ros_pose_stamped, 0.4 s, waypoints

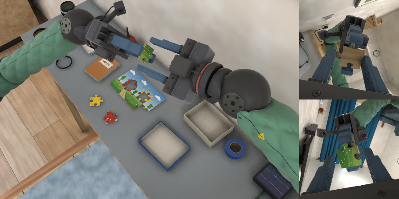R 630 -43 367, 15 98 -17, -86 4 -50, 51. L 634 -23 360, -15 -97 17, -48 22 85, 44. Base. Camera 286 -262 830, 45 30 -84, 49 -87 -5
right_pose: {position: {x: 0.6301, y: -0.0431, z: 0.3668}, orientation: {x: -0.633, y: 0.427, z: 0.278, w: 0.583}}
right_gripper: {position: 0.0508}
left_pose: {position: {x: 0.6344, y: -0.0233, z: 0.3599}, orientation: {x: 0.608, y: -0.215, z: 0.146, w: 0.750}}
left_gripper: {position: 0.0435}
base: {forward: 0.0000, left: 0.0000, turn_left: 0.000}

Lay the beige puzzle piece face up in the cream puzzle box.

right_pose: {position: {x: 0.6295, y: -0.0432, z: 0.3669}, orientation: {x: -0.635, y: 0.426, z: 0.275, w: 0.582}}
right_gripper: {position: 0.0320}
left_pose: {position: {x: 0.6344, y: -0.0232, z: 0.3599}, orientation: {x: 0.608, y: -0.215, z: 0.146, w: 0.750}}
left_gripper: {position: 0.0387}
